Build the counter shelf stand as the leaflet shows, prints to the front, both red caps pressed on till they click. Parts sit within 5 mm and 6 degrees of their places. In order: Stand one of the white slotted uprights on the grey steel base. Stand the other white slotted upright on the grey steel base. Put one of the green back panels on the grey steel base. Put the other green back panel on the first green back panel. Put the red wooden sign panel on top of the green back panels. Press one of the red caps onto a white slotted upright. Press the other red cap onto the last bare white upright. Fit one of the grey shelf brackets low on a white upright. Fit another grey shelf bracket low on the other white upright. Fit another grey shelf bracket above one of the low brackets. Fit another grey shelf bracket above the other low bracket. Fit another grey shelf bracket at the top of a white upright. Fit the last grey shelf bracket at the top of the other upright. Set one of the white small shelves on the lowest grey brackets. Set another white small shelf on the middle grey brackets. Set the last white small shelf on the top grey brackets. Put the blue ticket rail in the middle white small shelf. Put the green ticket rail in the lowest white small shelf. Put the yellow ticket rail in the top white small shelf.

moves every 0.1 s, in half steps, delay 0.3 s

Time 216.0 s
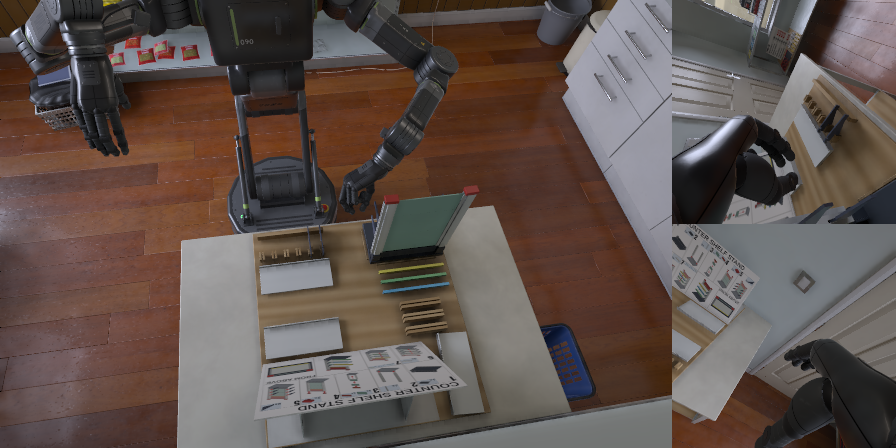C561 R401663397500600500515500401096t515488623i521606624m504606625r487607622l472604602e345664452 L518741398503586450599505514013t515467624i524439626m506439625r490460566l479461559e575706491

L419562497499498496500
L427560497499498496500
L441554494
L458552493497500499500
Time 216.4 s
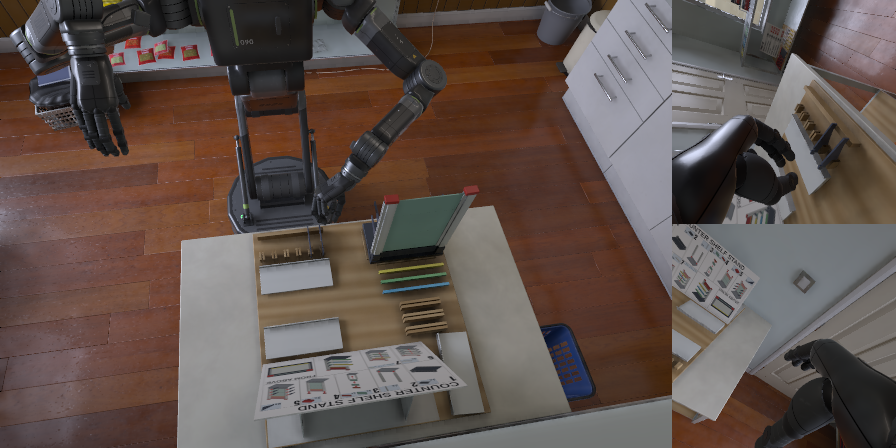C561 R401663397500600500515500401096t515488623i521606624m504606625r487607622l472604602e345664452 L501755398506585448599501514013t515467624i524439626m506439625r490460566l479461559e568714485

L475544494
L487536494
L496522495
L501510497
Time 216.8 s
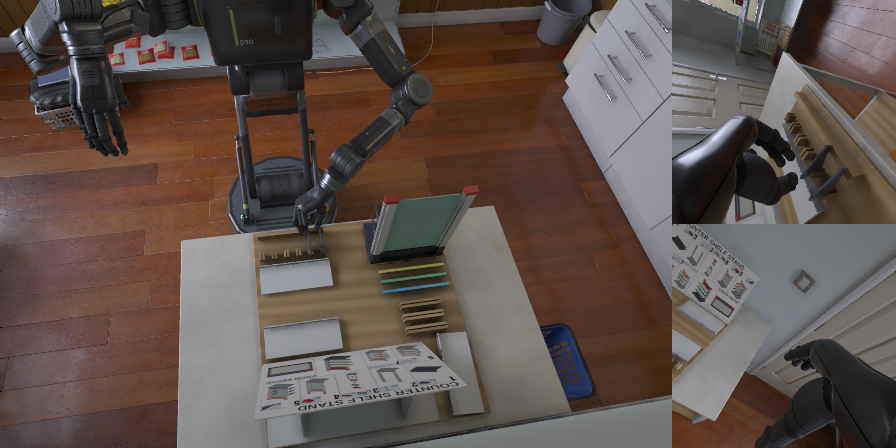C561 R401663397500600500515500401096t515488623i521606624m504606625r487607622l472604602e345664452 L491766396508585448599500514013t515467624i524439626m506439625r490460566l479461559e560720482

hold
hold
L502506499
L503516495499500498500
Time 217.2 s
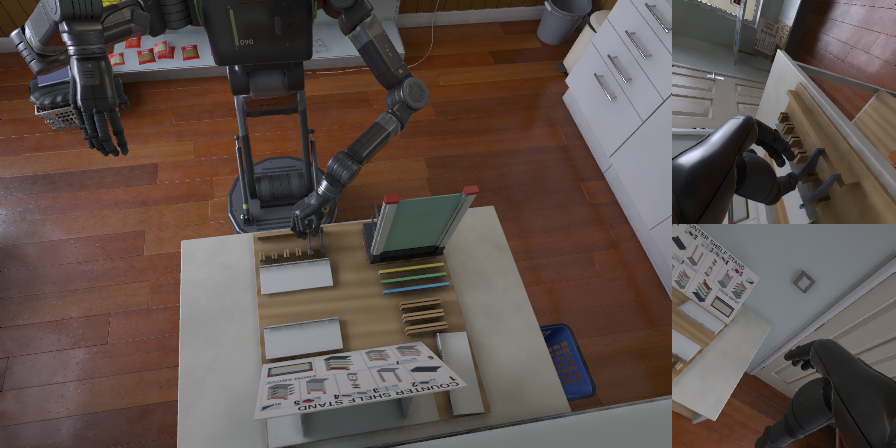C561 R401663397500600500515500401096t515488623i521606624m504606625r487607622l472604602e345664452 L491769395507585447599500514013t515467624i524439626m506439625r490460566l479461559e559721482

L504528492
L503530491
L504528492
L503518495
L501510497
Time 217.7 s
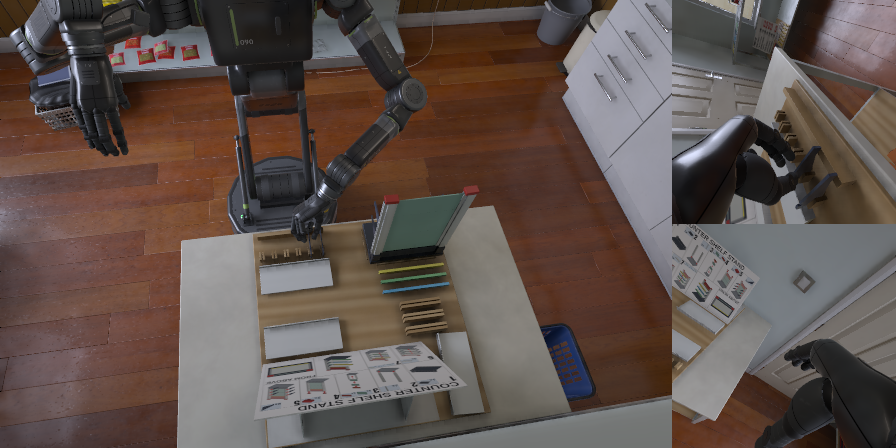C561 R401663397500600500515500401096t515488623i521606624m504606625r487607622l472604602e345664452 L491773393508585447599499514013t515467624i524439626m506439625r490460566l479461559e557723481

hold
L501500502
hold
Lt500496500i500507499m500505500
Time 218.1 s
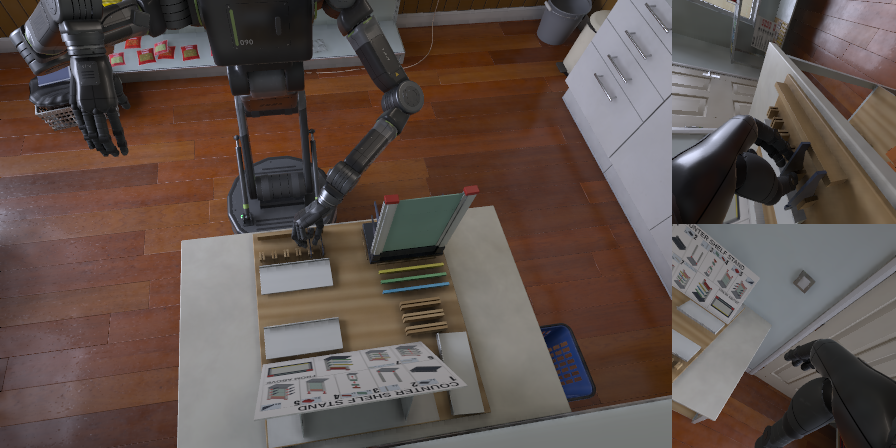C561 R401663397500600500515500401096t515488623i521606624m504606625r487607622l472604602e345664452 L491777392508585447599499514013t515467624i524439626m506439625r490460566l479461559e556724481

hold
Lt500496500i500506500m500505500
Lt500496500i500505500m500505500
Lt499496500m500505500
Lt499496500i500501499
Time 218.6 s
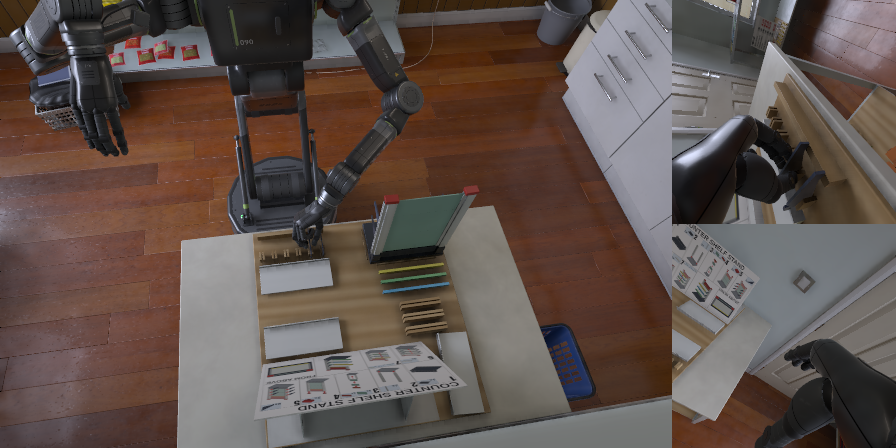C561 R401663397500600500515500401096t515488623i521606624m504606625r487607622l472604602e345664452 L491777392508585447599499514005t516464624i524445625m506443625r490460566l479461559e556724481

Lt500496498i499504498m500502498
Lt501489495i498507497m500505496r500500498l500500498
Lt502482492i497511496m499508495r500500497
Lt502482493m499509495r500500497l501500497
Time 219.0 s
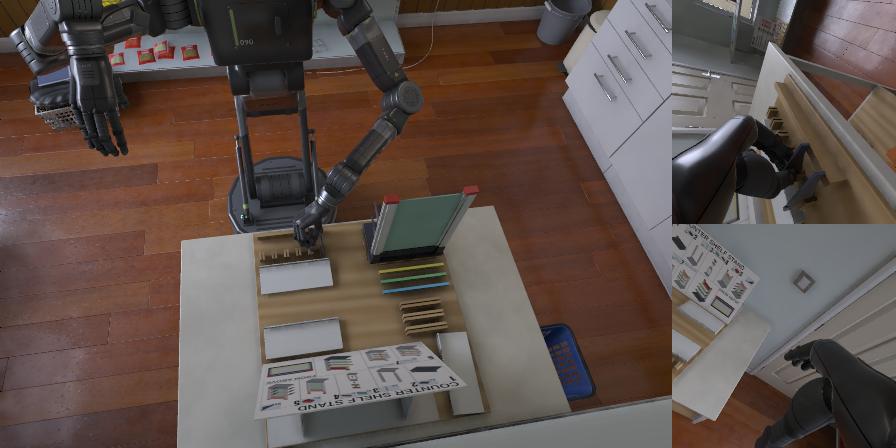C561 R401663397500600500515500401096t515488623i521606624m504606625r487607622l472604602e345664452 L491777392508585447599499514000t515462625i524447626m506447626r490460566l479461559e556724481

Lr500500497
Lr500500497l501500498
Lm499508496r500500497l500500498
Lr500500497l500500498
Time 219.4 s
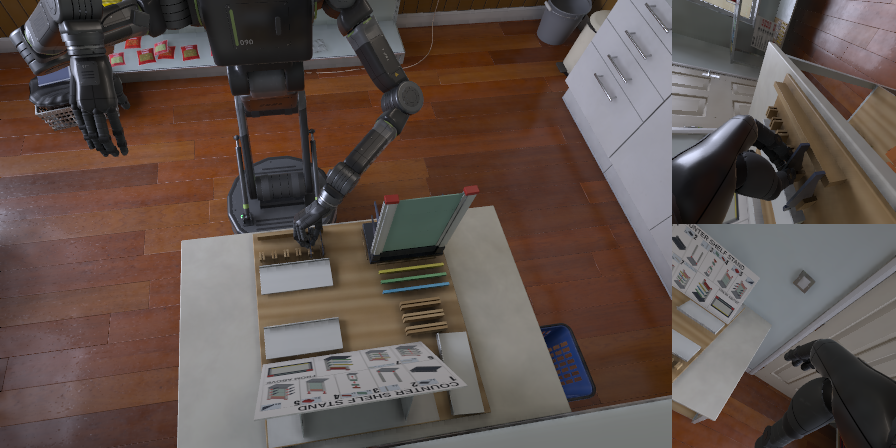C561 R401663397500600500515500401096t515488623i521606624m504606625r487607622l472604602e345664452 L491777392508585447599499514000t515461624i524448625m506447625r490460562l479461556e556724481

hold
Lr500499497l500499498
L503492501
L503484501
L503470501500498500500r500499499l500499498
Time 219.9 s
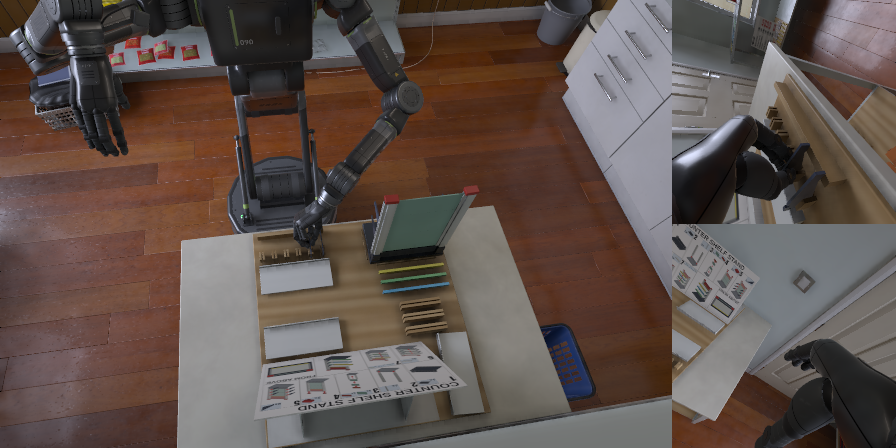C561 R401663397500600500515500401096t515488623i521606624m504606625r487607622l472604602e345664452 L491777392508585447599499514000t515461624i524448625m506447625r490460559l479460553e556724481

L501460504
L501454502
L503454503r499499499
L509458510
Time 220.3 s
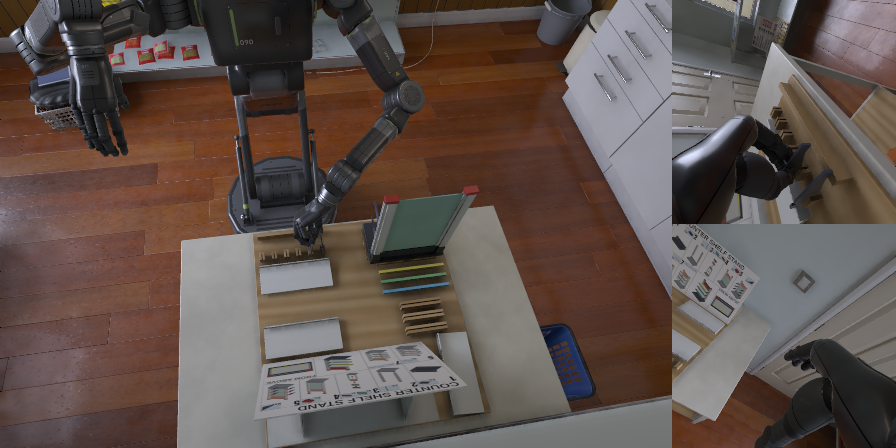C561 R401663397500600500515500401096t515488623i521606624m504606625r487607622l472604602e345664452 L491773392508585448599499515000t515461624i524448625m506447625r490459557l478459551e556723481

L519462519500498500500
L532462534502496499500
L547460548501494497500
L563456563501492497500
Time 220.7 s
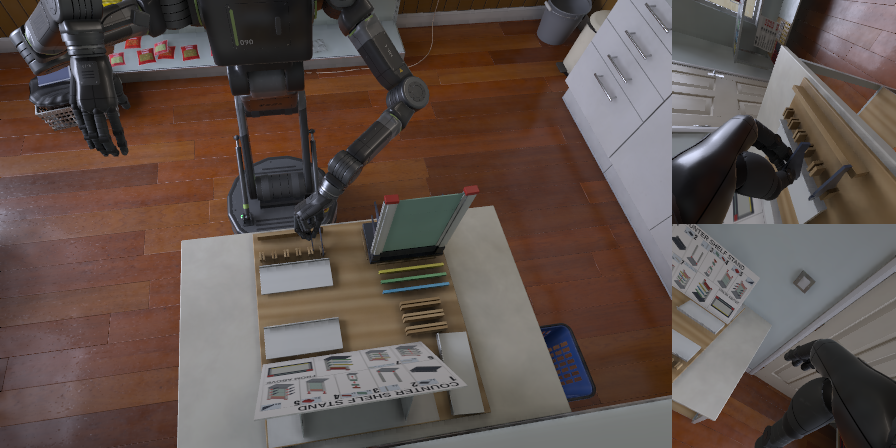C561 R401663397500600500515500401096t515488623i521606624m504606625r487607622l472604602e345664452 L493765393509585448599499515000t515461624i524448625m506447625r490458556l478459551e559720480

L574454570501490497500
L581454572501490497500
L582454570501488497500e564448578
L585452565502488499500
